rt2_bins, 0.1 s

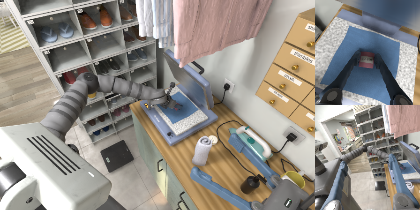R 292 -225 1376, 25 96 -7, 96 -26 -11, 124. L 747 123 906, 63 -12 -76, -19 -98 0, 42. Camera 71 -229 1755, 53 40 -75, 58 -82 -2

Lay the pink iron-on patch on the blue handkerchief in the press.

0 128 128 128 128 128 128 0 128 128 128 128 128 128 129
